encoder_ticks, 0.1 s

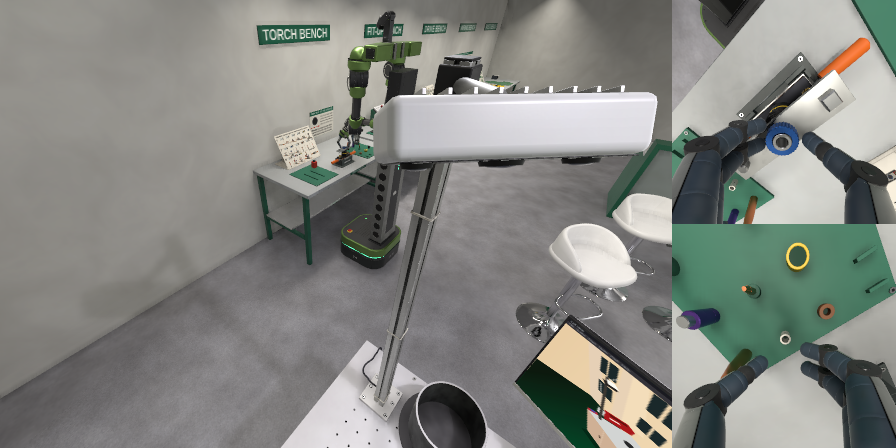R joints 17 1 82 -11 -43 -163, 505 -363 884, 0 0 -100, -88 48 0, 34, tips 0 -26 145, 12 26 146, -12 25 147. L joints -51 14 74 -39 -90 -86, 429 -100 937, -1 -1 -100, 74 68 -2, 39, tips 0 28 145, 12 -27 146, -12 -27 146. Torso joints 824. Base. Camera -1060 1830 1866, 51 -63 -59, -77 -64 1
2237,2055,2977,1922,1558,197,34,0,-26,145,12,26,146,-12,25,147,1470,2210,2886,1604,1022,1072,39,0,28,145,12,-27,146,-12,-27,146,824,0,0,2048

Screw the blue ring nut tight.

2236,2054,2978,1922,1558,197,35,0,-27,145,12,26,147,-12,26,147,1477,2272,2799,1641,862,1308,31,0,25,146,12,-26,146,-12,-26,146,824,0,0,2048
